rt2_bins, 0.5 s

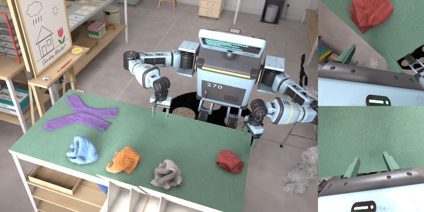R 405 -298 931, -1 1 -100, 9 -100 -1, 67. L 429 200 934, 0 1 -100, -85 -53 -1, 87. Base. Camera 1631 71 2019, -75 -23 -63, -32 95 4

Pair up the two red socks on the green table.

0 128 128 128 128 128 128 101 158 90 120 128 128 62 6 128 128 128
